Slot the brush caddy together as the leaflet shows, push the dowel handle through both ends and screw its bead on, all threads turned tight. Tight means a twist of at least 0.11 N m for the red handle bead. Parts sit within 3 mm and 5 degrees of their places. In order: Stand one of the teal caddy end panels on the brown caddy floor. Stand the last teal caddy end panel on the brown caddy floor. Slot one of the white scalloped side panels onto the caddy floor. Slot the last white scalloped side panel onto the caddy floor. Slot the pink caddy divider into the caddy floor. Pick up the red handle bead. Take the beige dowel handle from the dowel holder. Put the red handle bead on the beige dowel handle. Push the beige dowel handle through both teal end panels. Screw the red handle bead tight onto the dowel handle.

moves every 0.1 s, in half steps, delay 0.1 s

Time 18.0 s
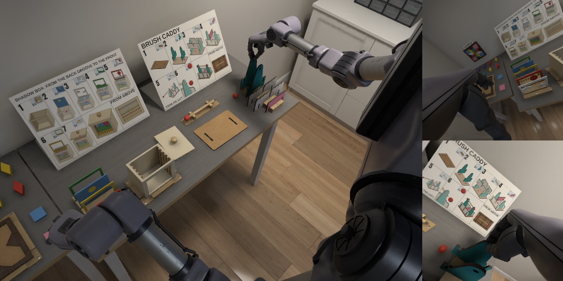C552 R555707523496600504430494571000t515538624i521553626m505553624r489540561l473537556e613651433 L434687315500600500586500449096t515512623i526395624m505394625r484394622l460398603e522672272

R436472435501496502500r500501497l500501498
R434484423501484502500
R439492416501468504500
R451500416502454506500r500501498l500501498
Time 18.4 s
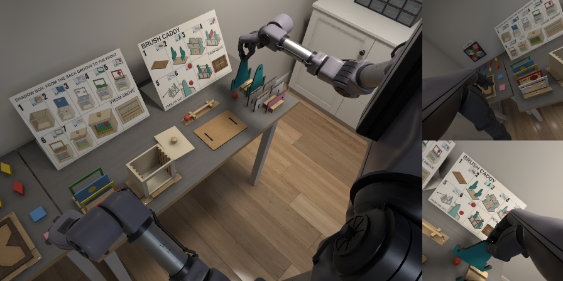C552 R542701509495600504426493567000t515538624i521553626m505553624r488541558l473538553e614656428 L434687314500600500586500449096t515512623i526395624m505394625r484394622l460398603e522672273

R462508417500444508500
R467508420500438508500
R467508422502438508500
R465508421502438508500m500488494r500501500l500501499
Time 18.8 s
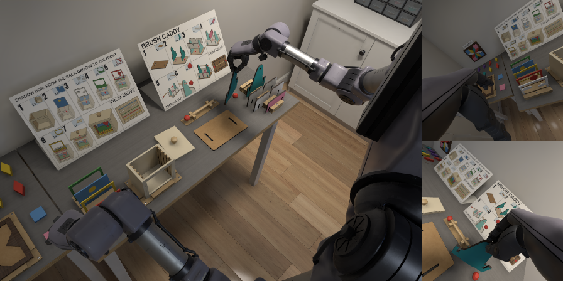C552 R532701490489599503407489534000t515538624i521553626m505553624r488542556l473539551e617659424 L434687314500600500586500449096t515512623i526395624m505394625r484394622l460398603e522672273

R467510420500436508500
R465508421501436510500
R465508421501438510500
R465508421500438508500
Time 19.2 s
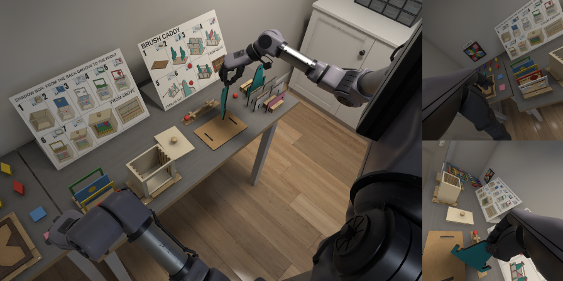C552 R525703472483598498402483488000t515538624i521553626m505553625r488543556l472540550e615660423 L434687314500600500586500449096t515512623i526395624m505394625r484394622l460398603e522672273

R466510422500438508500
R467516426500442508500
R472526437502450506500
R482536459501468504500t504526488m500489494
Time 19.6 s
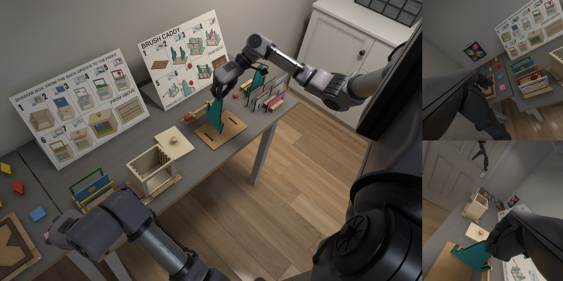C552 R517706455479597491418478447000t515541623i521552625m505552624r488543556l472540550e604662420 L434687314500600500586500449096t515512623i526395624m505394625r484394622l460398603e522672273

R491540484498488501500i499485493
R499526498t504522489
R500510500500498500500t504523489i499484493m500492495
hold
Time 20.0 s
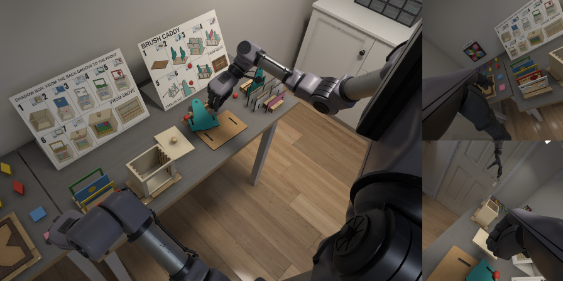C552 R515713449480597488428476435000t515545622i521551625m505548623r488543556l472540550e597663417 L434687314500600500586500449096t515512623i526395624m505394625r484394622l460398603e522672273

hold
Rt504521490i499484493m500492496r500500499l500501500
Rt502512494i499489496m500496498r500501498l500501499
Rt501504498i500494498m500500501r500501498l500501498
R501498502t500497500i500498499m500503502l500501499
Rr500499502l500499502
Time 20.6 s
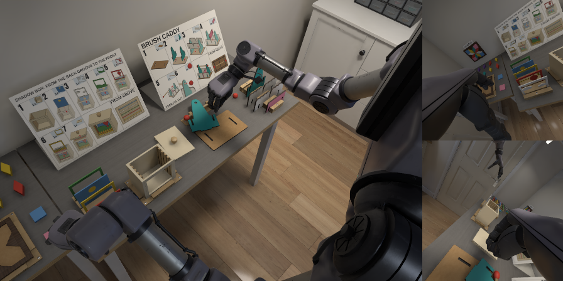C552 R515713449479597488428477435000t515543623i521552626m505550624r488544554l472541549e596663417 L434687314500600500586500449096t515512623i526395624m505394625r484394622l460398603e522672272

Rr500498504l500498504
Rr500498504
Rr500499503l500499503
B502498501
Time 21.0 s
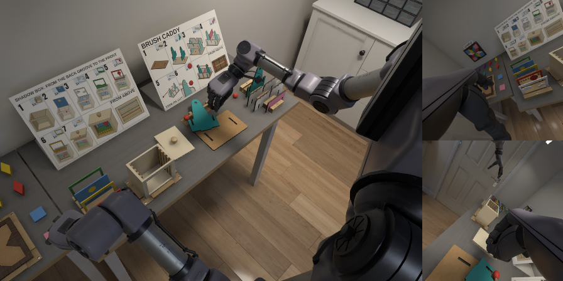C552 R515713450479597488428477435000t514541623i521551625m505552625r488542558l472539553e597662418 L434687314500600500586500449096t515512623i526395624m505394625r484394622l460398603e522672272

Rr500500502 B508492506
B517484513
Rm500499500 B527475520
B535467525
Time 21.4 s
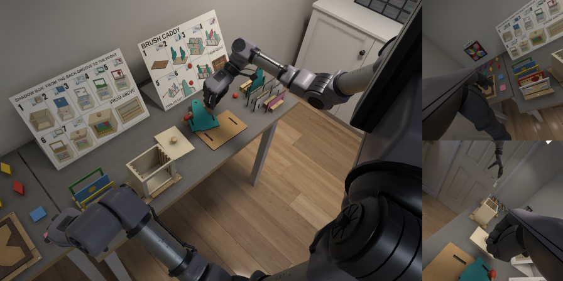C552 R510713454480597487430477433000t514541623i521551625m505552625r488542560l473539554e593663422 L433688317500600500587500451096t515512623i526395624m505394625r484394622l460398603e522672276

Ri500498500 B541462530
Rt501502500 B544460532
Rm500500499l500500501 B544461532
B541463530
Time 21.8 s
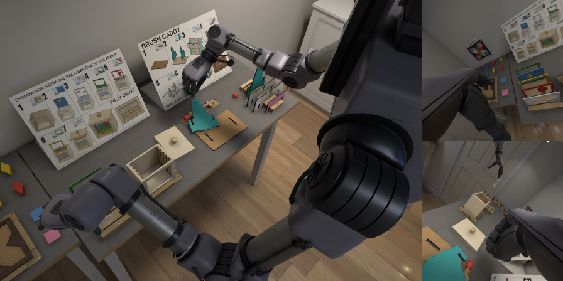C552 R489713470481597486436477426000t514541623i521551626m505551625r488542560l473539554e577662445 L425687326500600500592500460096t515512623i526395624m505394625r484394622l460398603e518672292

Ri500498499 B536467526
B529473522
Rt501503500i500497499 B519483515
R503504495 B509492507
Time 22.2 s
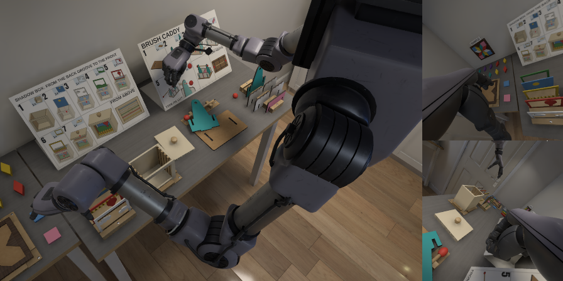C552 R472713481482597484442477422000t514541623i521551626m505551624r488542560l473539555e559662464 L419687333500600500594500467096t515512623i526395624m505394625r484394622l460398603e514672307

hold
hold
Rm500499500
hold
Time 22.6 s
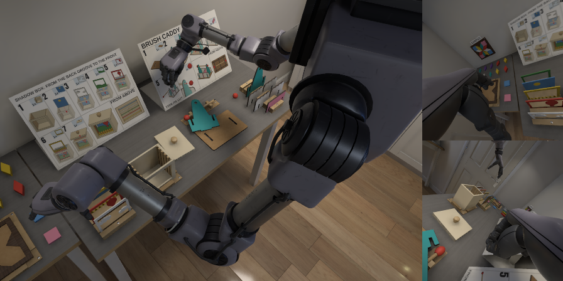C552 R471713481482597484443477421000t515541624i521551626m505552624r488542560l473539555e557662466 L419687332500600500595500467096t515512623i526395624m505394625r484394622l460398603e513672309

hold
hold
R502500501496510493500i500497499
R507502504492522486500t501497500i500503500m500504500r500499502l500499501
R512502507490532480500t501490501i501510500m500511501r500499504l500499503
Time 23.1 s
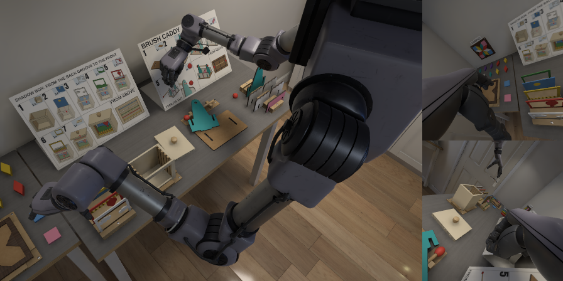C552 R471713481484597483440477424000t515541624i521551626m505551625r488542560l473539555e557663466 L418687332500600500595500467096t515512623i526395624m505394625r484394622l460398603e513672309

R517502508487540475500t500487501i501510500m500514501r500499505l500499504
R517504510485544471500t500490500i501511499
R518506512485546469500i501507500
R517504510483548469500
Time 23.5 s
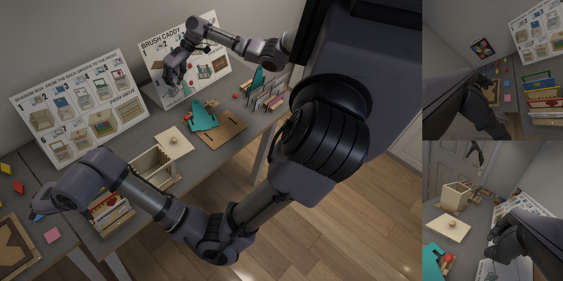C552 R474714483497597477417485446018t515530625i522562625m505565626r489540565l473538559e562664466 L418687333500600500595500467096t515512623i526395624m505394625r484394622l460398603e513672309

R519504509483548469500
R520504511485548469500
R520504513484550467500
R520504511483548469500
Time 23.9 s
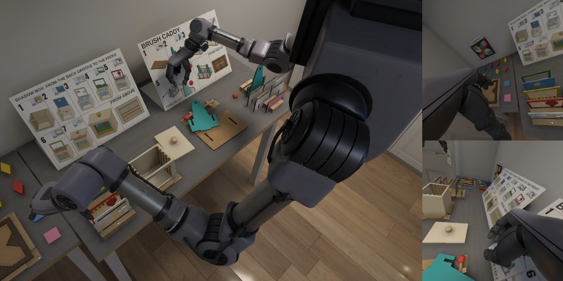C552 R479715485509593464402502481023t515528624i522566626m505566626r489540566l473538559e566665466 L418687333500600500595500467096t515512623i526395624m505394625r484394622l460398603e513672309

R520506511483548469500
R522506510484548467500
R520504511485548469500
R520506511483548469500
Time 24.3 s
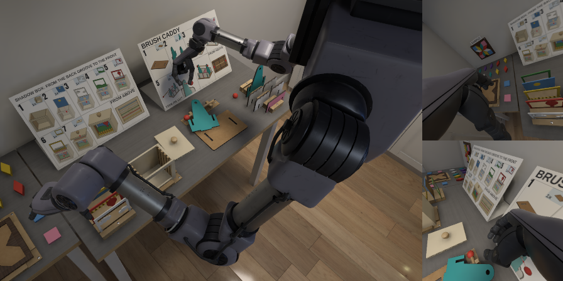C552 R484716487514584448405526516023t515528624i522566626m505566626r489540566l473538559e569666466 L418687332500600500595500467096t515512623i526395624m505394625r484394622l460398603e513672309

R522506510483548469500
R524506510485548469500
R524506512484548467500
R524506512482548468500
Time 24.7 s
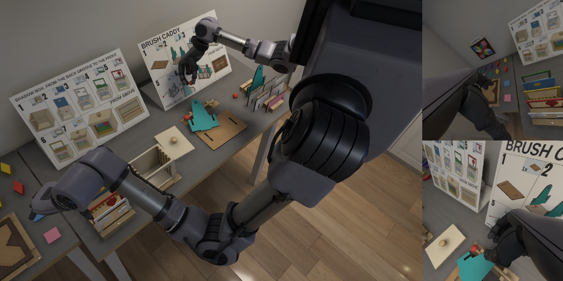C552 R488716489511574434425550543023t515528624i522566626m505566626r489540566l473538559e571666467 L418687333500600500595500467096t515512623i526395624m505394625r484394622l460398603e513672309

R522504510483548469500
R524506510483546469500
R524508510485546469500
R520520511485544469500
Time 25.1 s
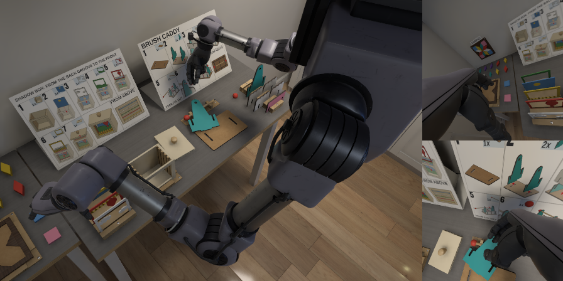C552 R493717490501563422459571557023t515528624i522566626m505566626r489540566l473538559e573665468 L418687332500600500595500467096t515512623i526395624m505394625r484394622l460398603e513672309

R515536510486538473500
R507552509491526484500
R500564508496512493500
R493566506
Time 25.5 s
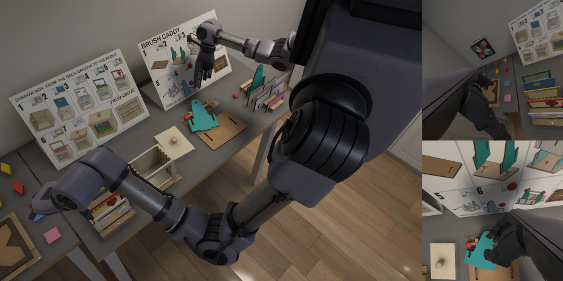C552 R496725493489556418490582557023t515528624i522566626m505566626r489540566l473538559e570665468 L418687333500600500595500467096t515512623i526395624m505394625r484394622l460398603e513672309

R493566506502500499500
R495556505
R495542505
R497522503
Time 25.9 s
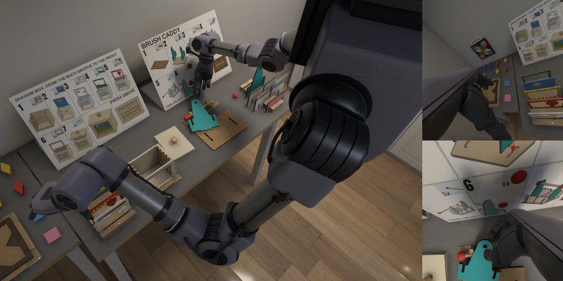C552 R495739494489555417492582556023t515528624i522566626m505566626r489540566l473538559e560664466 L418687332500600500595500467096t515512623i526395624m505394625r484394622l460398603e513672309

R498508501
hold
hold
hold
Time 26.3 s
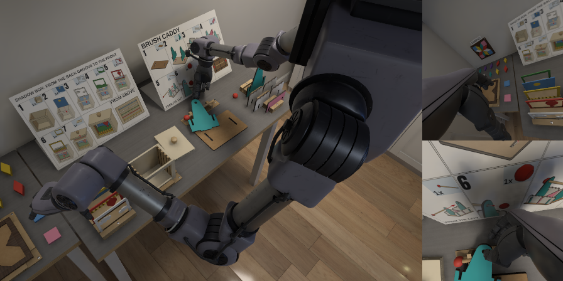C552 R495742494488556418492582557023t515528624i522566626m505566626r489540566l473538559e557663466 L418687333500600500595500467096t515512623i526395624m505394625r484394622l460398603e513672309

hold
R502500499
R501500498
hold
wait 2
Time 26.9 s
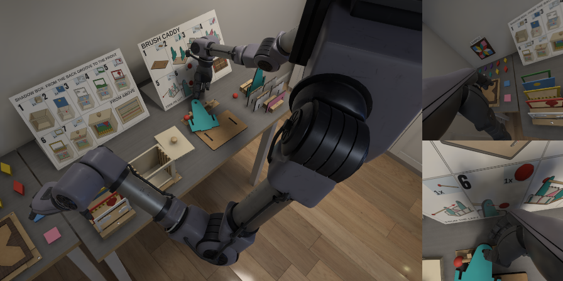C552 R495742494488556418492582557023t515528624i522566626m505566626r489540566l473538559e557663465 L418687333500600500595500467096t515512623i526395624m505394625r484394622l460398603e513672309

R500506492
R499512484
R498514478
R496512480
R497508490
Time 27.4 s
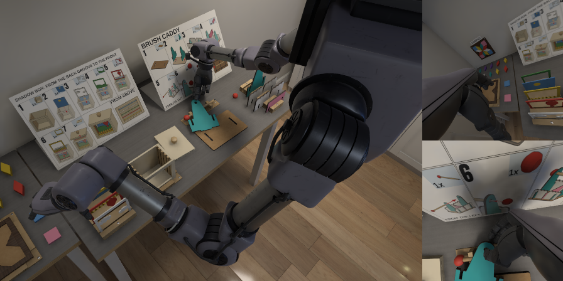C552 R495744491489556418492582557023t515528624i522566626m505566626r489540566l473538559e558664464 L418687332500600500595500467096t515512623i526395624m505394625r484394622l460398603e513672309

hold
hold
hold
Rt500502501i500497500m500498500
Rt500505501i499494500m500494500
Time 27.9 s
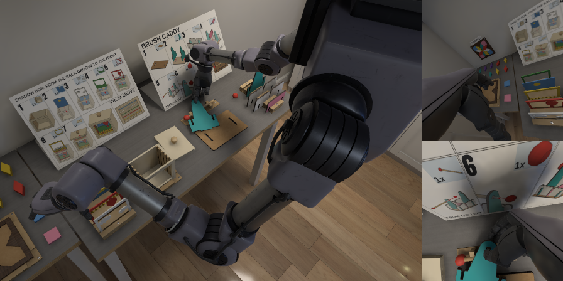C552 R494745490488556418492582557023t515528624i522566626m505566626r489540566l473538559e558665463 L418687333500600500595500467096t515512623i526395624m505394625r484394622l460398603e513672309

Rt500505500i499494500
Rt500507500i499493500m500494500
Rt500506499i499493499m500494499
Rt500506500i499493500m500494500
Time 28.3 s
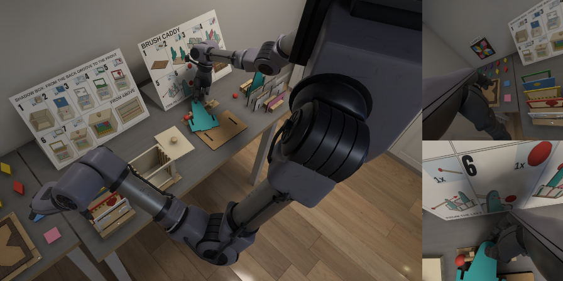C552 R494745490488556418492582557009t515535625i521558626m505559626r489540566l473538559e558665463 L418687333500600500595500467096t515512623i526395624m505394625r484394622l460398603e513672309

Rm500495500
Rt500502499i500498499m500499499
Rt501513495i499493497m500496497r500500499l500500499
Rt503524490i499488495m500491495r500500497l500500497
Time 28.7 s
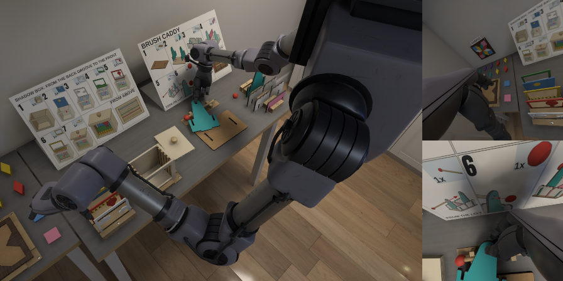C552 R494745490488556418492582557004t515536625i521555626m505555625r489540566l473538559e558665463 L418687333500600500595500467096t515512623i526395624m505394625r484394622l460398603e513672309

R500498500t504530486i499484493m500487493
R501486496r500500497l500500498
R502474493i499484493m500487493r500500497l500500498
R506470490l500500498
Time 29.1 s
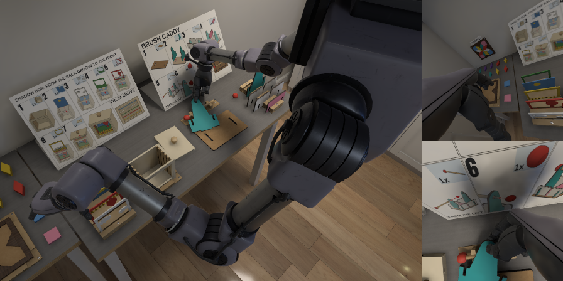C552 R495743489488556418492582557001t514539624i521554626m505554625r489540562l473538556e559665462 L418687333500600500595500467096t515512623i526395624m505394625r484394622l460398603e513672309

R505466488r500500497l500500498
R506462484
R507460481r500501497l500501498
R507462481
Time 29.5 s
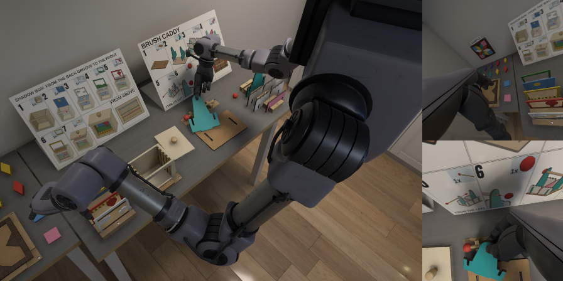C552 R496735486488556418492581557000t514538624i521553625m505554624r489540559l473538554e567668462 L418687333500600500595500467096t515512623i526395624m505394625r484394622l460398603e513672309

R507468481
R505478488m500488494r500501499l500501498
hold
hold
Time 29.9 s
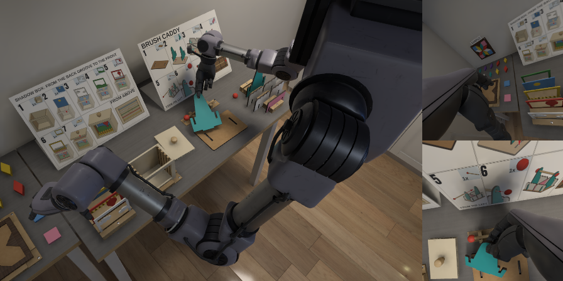C552 R497729483488556418492582557000t514538624i521553625m505554624r488542557l472539551e573669461 L418687332500600500595500467096t515512623i526395624m505394625r484394622l460398603e513672309

hold
R502488491502490508500
R506472484504478515500
R512460476505468526500
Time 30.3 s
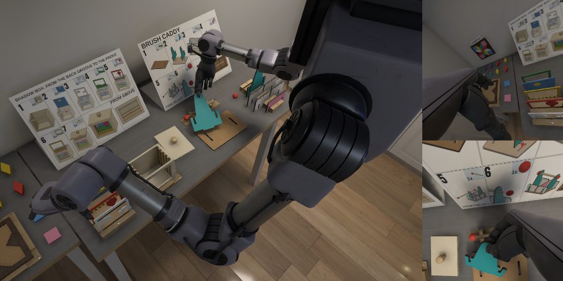C552 R497727482491557418485580558000t514538624i521553625m505554624r488542556l472540551e574669462 L418687333500600500595500467096t515512623i526395624m505394625r484394622l460398603e513672309

R514450469507460533500t506529486r500501499l500501500
R517444464508454537500
R516442462507452538500
R517446464507450540500
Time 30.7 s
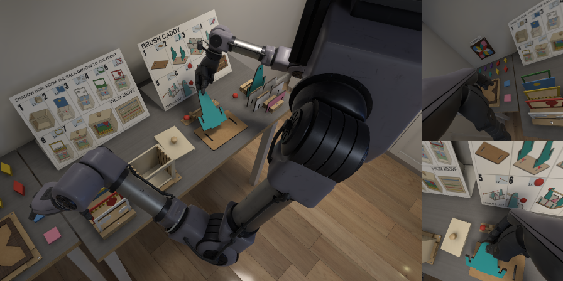C552 R501716475502561421449568552000t515538624i521553625m505553624r488543556l472540551e586668463 L418687332500600500595500467096t515512623i526395624m505394625r484394622l460398603e513672309

R515456465507452540500
R515470465507452540500m500490495
R514482467507452540500
R514490469510450541500
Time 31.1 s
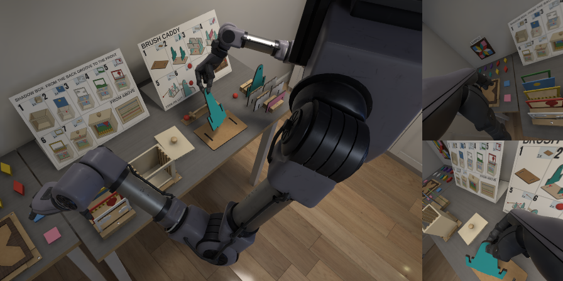C552 R505708467511568428416545530000t515538624i521553625m505553624r488543556l472540551e598664468 L418687332500600500595500467096t515512623i526395624m505394625r484394622l460398603e513672309

R514496469509452539500
R516498468508454537500
R514498469508454537500
R516498468509452539500
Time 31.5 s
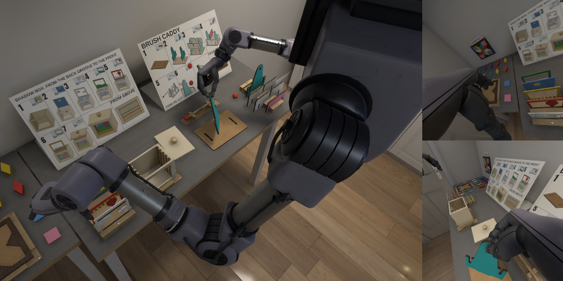C552 R509707461514577438401516498000t515538624i521553625m505553624r488543556l472540551e603661469 L418687333500600500595500467096t515512623i526395624m505394625r484394622l460398603e513672309

R516496468509450539500
R516496468509450539500
R516500468508452537500
R515508471508456535500
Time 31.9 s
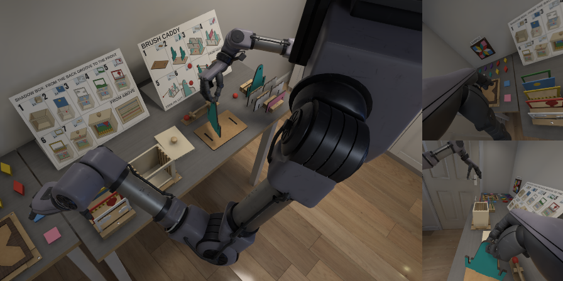C552 R512707454511585449409489461000t515538624i521553625m505553624r488543556l472540551e606661469 L418687333500600500595500467096t515512623i526395624m505394625r484394622l460398603e513672309

R514518475507462531500
R508530485503476518500
R503538495500490506500
R500524500
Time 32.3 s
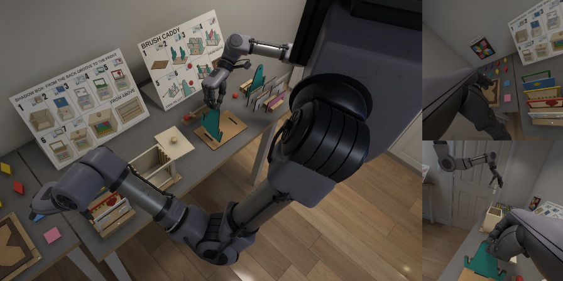C552 R514712450506589454424475441000t515538624i521553625m505553624r488543556l472540551e605663466 L418687332500600500595500467096t515512623i526395624m505394625r484394622l460398603e513672309

hold
hold
hold
hold
R498500501501500502500
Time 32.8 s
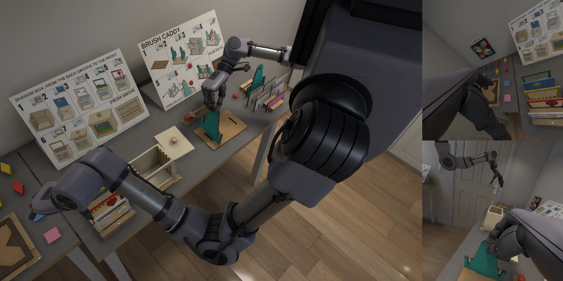C552 R514714450506589454424475440000t515538624i521553625m505553624r488543556l472540551e604665464 L418687333500600500595500467096t515512623i526395624m505394625r484394622l460398603e513672309

R498502501499498502500
R500502500499498502500
R501500502499498502500
R501500502499498502500
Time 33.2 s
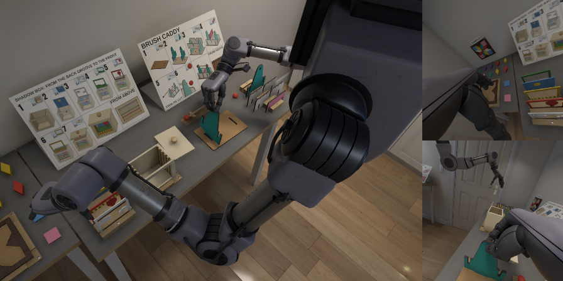C552 R514715450505588454425473440000t515538624i521553625m505553624r488543556l472540551e603665464 L418687332500600500595500467096t515512623i526395624m505394625r484394622l460398603e513672309

R501502502499498502500
R500502500497498503500
R500502500497498503500
R499502502499498502500
